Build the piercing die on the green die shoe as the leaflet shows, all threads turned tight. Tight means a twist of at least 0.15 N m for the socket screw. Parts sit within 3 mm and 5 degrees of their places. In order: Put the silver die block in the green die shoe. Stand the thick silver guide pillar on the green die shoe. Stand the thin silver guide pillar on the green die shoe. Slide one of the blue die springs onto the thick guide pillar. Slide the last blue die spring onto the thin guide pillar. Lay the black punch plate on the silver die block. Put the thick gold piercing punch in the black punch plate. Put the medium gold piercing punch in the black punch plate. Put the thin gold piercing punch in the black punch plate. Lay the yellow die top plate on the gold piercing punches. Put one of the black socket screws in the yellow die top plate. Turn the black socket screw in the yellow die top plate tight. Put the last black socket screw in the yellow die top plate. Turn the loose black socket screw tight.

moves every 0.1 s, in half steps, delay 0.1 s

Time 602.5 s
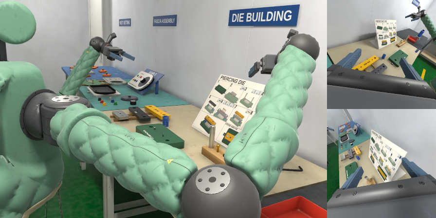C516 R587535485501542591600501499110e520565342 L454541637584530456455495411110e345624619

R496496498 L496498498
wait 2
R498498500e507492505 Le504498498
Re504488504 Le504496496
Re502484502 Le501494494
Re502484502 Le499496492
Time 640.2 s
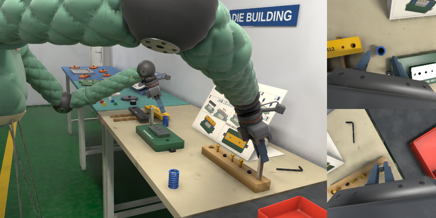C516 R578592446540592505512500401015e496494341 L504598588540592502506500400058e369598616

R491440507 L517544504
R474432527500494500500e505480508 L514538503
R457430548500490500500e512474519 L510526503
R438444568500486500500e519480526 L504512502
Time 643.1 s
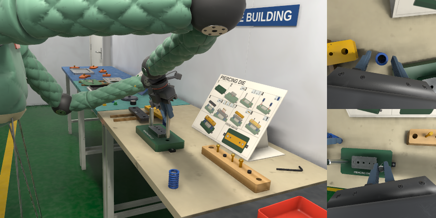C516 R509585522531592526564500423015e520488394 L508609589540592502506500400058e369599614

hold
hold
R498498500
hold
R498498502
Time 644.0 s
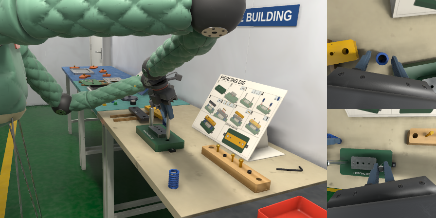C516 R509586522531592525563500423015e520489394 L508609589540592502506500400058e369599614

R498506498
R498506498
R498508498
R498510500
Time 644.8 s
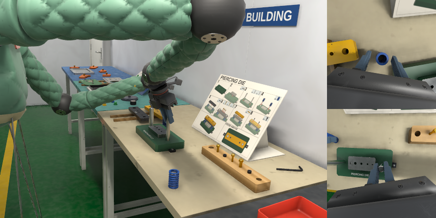C516 R509591522531592525563500423015e520492395 L508609589540592502506500400058e369599614

R498508500e503504510
R498506500
R498506500
R498504500
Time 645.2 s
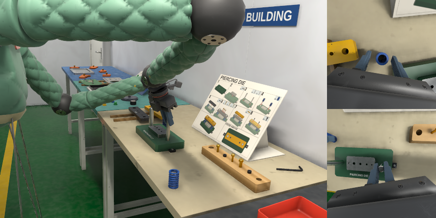C516 R509593522531592525563500423015e520493396 L508609589540592502506500400058e369600614

hold
hold
R498496500
hold
hold
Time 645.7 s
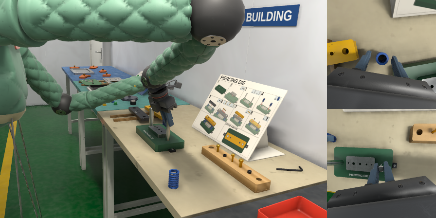C516 R509593522531592525563500423015e520493396 L508609589540592502506500400058e369600614

hold
R498498500500500500519 L498496500500500500460
L498496500500500500460
L498496500500500500460
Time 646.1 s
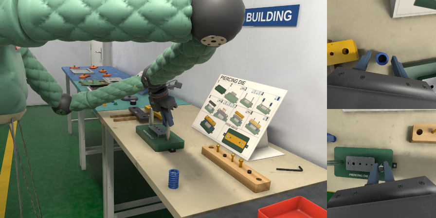C516 R509593522530592525563500423025e520493396 L508609589540592502506500400054e369600614

L498498500500500500460
L498498500500500500490
L498498498500500500490
L498496498500500500490
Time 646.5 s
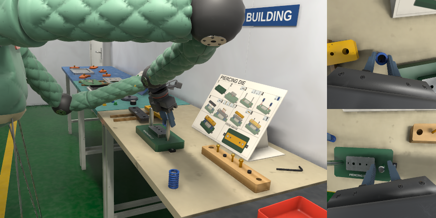C516 R509593522531592525563500423034e520493396 L508609589540592502506500400031e369600614

R494486497 L496484498
R487470491 L496464496
R482458482 L486436481500502498500
R481456470500504500504e493478473 L474412464500504500500
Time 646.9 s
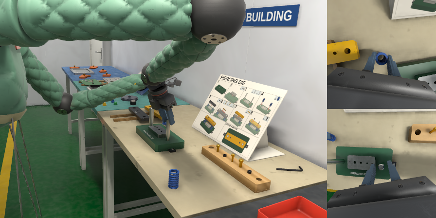C516 R507589520531592525563500423034e520491393 L507603588540592502506500400031e371598615

R483464445500510500500e488484455 L465402451500506500500e527464528
R486480419500514500507e479496432 L463400445500506500500e530452537
R492496398500518500500e473508412 L460402442500508500500e529438547
R493506392498520500503e467514407 L460406438500508500500e533434547
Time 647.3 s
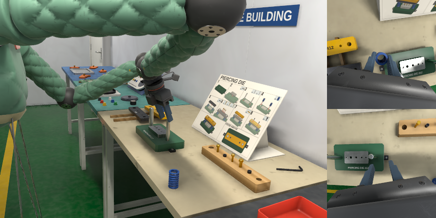C516 R505584508532592523557500418041e517488383 L501585578540591501502500400031e374592620

R495510392498522502500e463518409 L460420442500508500500e532442537
R496512394498522502503e459518408 L460440444500508502500e528444535
R496510396498520500500e453518408 L465472455498506502500e515460527
R496510396498520500504e449518409 L473506467498504500500
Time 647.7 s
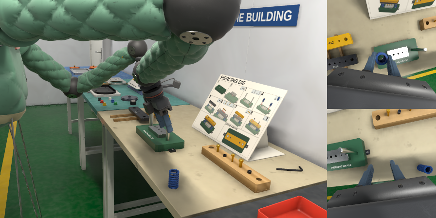C516 R505587485535592518544501410047e509491362 L493571566540592500496501400031e379580629

R496512394498522500500e443520409 L482528480498504500500
R494510396500522502503e437514410 L491530491
R496512396500520502500 L496520500
R498514398498520500500 L498508502
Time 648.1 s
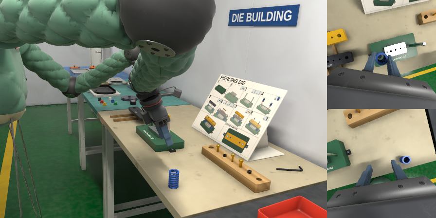C516 R505590460536593512528501404054e491496335 L491576562540592498494500400031e376580630

R499520412498518500500
R501522430498514500500e445528449
R503522453500510500500
R506520475500506500500
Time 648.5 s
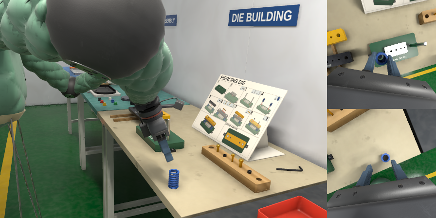C516 R505594445537593507519500402054e481500324 L491577562540592498494500400031e376580630

R503510492
R500504496
hold
hold
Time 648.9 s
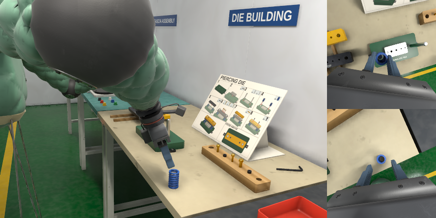C516 R507597443537593507517500401054e478502321 L491577562540592498494500400031e376580630

hold
hold
hold
R496498504 L496498500
hold
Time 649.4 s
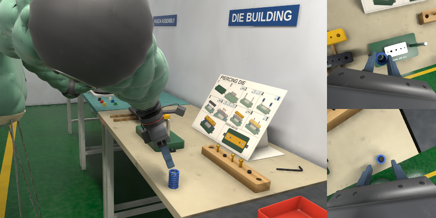C516 R507597443537593507517500401054e478502321 L491577562540592498494500400031e376580630

hold
L496496502
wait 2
L498500502
L498504502
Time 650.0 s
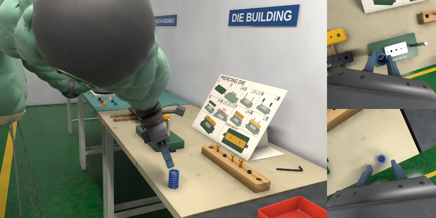C516 R506597443537593507517500401054e478502321 L491577562540592498494500400031e376580630

L496506502
L496506500
L496506500
L498508500
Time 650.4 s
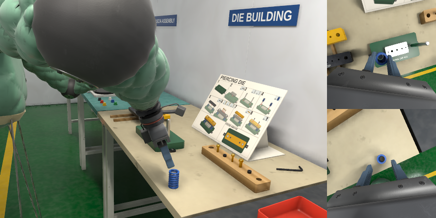C516 R506597443537593507517500401054e478502321 L491579562540592498494500400031e375581630

L498508500
L498506500
hold
hold
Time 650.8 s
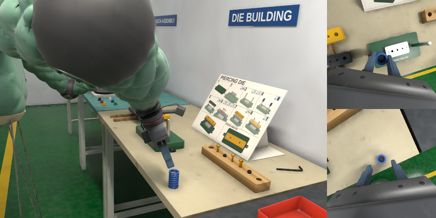C516 R506597443537593507517500401054e478502321 L491581562540592498494500400031e375582630

hold
L496512500
L496530500
L496546502
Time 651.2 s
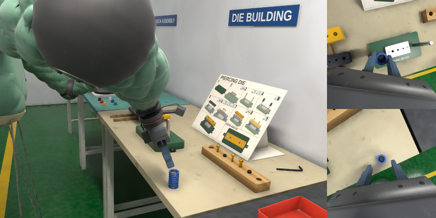C516 R506597443537593507517500401054e478502321 L491583562540592498494500400031e374582630

L498554502
L498558500
L498552500
L496540500
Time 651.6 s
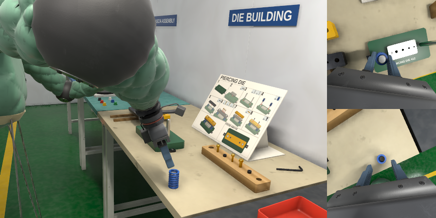C516 R506597443537593507517500401054e478502321 L491596562540592498494500400031e368586628

L496530500
L496520500
L498514500
L498506502
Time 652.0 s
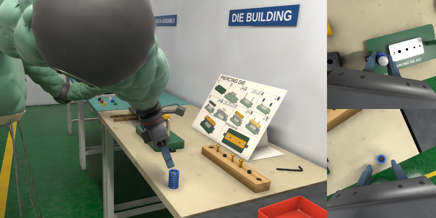C516 R506597443537593507517500401054e478502321 L491601562540592498494500400031e366588628

hold
hold
L498498500500500500519
hold
hold
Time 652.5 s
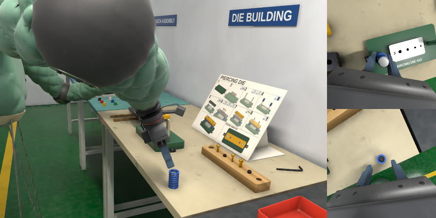C516 R506597443537593507517500401054e478502322 L491602562540592498494500400039e366588627

hold
R500504500 L492488501
R508520501 L484468502
R514538503 L474444505
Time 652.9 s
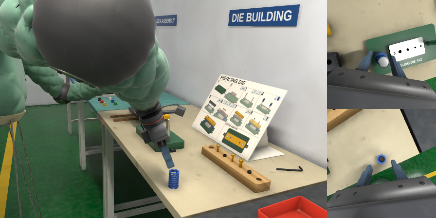C516 R507598443537593507517500401054e479503322 L490600562540592498494500400050e366587628

R517546504 L465422507500502500500
R516542502498500500500 L455410514500506500503
R512532503 L450404525500510500500
R508518501 L450414541500518500506
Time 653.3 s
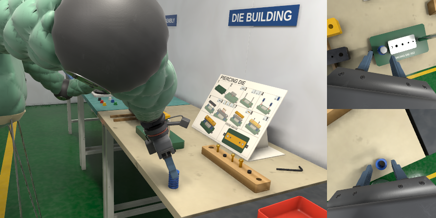C516 R510606444536593506517500401054e482504325 L484587564540592497493500400050e366583632

R500506502 L454432559500528500500
L459454574500536500503
L469480577500538500500
L479500576500538500504
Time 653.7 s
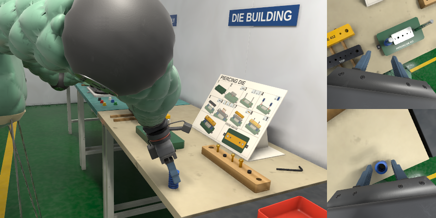C516 R511609444537593506517500401054e483505326 L474572577539592489471501404059e352569645

L485514578500538500500
L489524577500538502504e451480515
L492532579500538502500
L491536577500538500503
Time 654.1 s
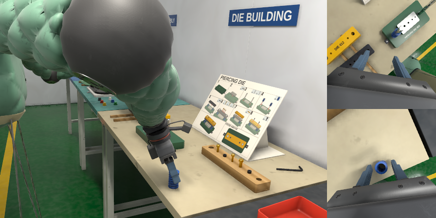C516 R512609444537593506517500401054e483505326 L471575591534592480449500414067e342564649

L492538579500538500500
L493536577500538500504
L493538577500538500500
L493540575500538500504
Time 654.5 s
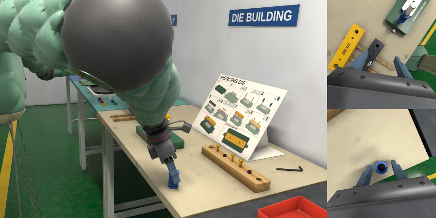C516 R511609444537593506517500401054e484505326 L470584609526592470425500434074e334560651

L493540573500536500500
L494540567502534500500
L495540557502530498500
L498536536502520498500
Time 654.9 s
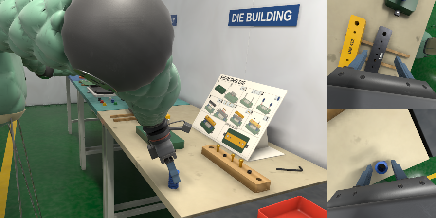C516 R512609444537593506517500401054e484505326 L469592622518592465412500453078e334559652

L500530518500512500500
L500520504500506500503
hold
hold
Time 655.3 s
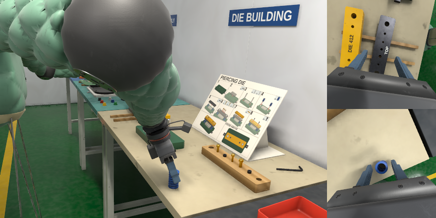C516 R511609444537593506517500401054e483505326 L469599627515592463407500463079e335560651

hold
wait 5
R500498498
hold
R498496498
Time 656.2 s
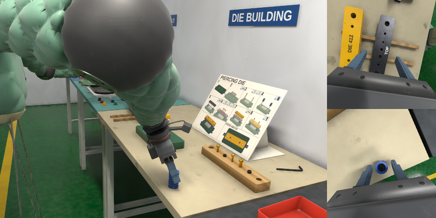C516 R512609444537593506517500401054e483505326 L469599627515592463407500463081e335560651

hold
hold
R498498500500500500460
R498498500500500500460
R498498500500500500460
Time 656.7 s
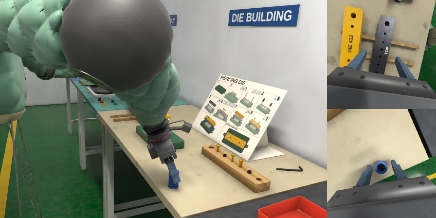C516 R512609444537593506517500401054e483505326 L469599627515592463407500463081e335560651

R498498498500500498460
R498498498500500498469
hold
R498494500 L500500498
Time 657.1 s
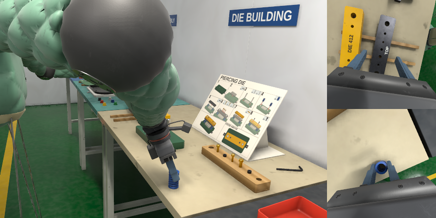C516 R512609444537593506517499401031e483505326 L469599627515592463407500463081e335560651

R498480504 L501514492
R498460516500498500500 L503530486
R497446547500492500500 L504544480
R495438577500484500500e554482555 L506548479
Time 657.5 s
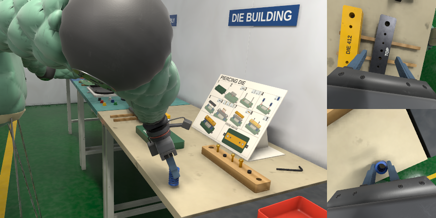C516 R512604446537593506518499402031e485503328 L470604625515592463407500463081e335563650

R496440601500480500500e574474581 L504542483500502502500
R496448607500480500500e577476591 L503530490
R497454609500480500500e573476593 L502512496
R494454607502478500500e566478596 L498502496
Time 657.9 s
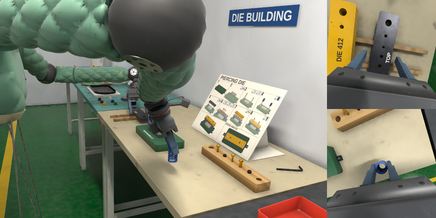C516 R511593467535593511531499405031e499498344 L471612622514592463407499463081e337566648

R492452605502478500500e562476598
R492452605500480500500e558474601 Le509506493
R495452609500480500500e557468607
R495460609500478500500e549480606
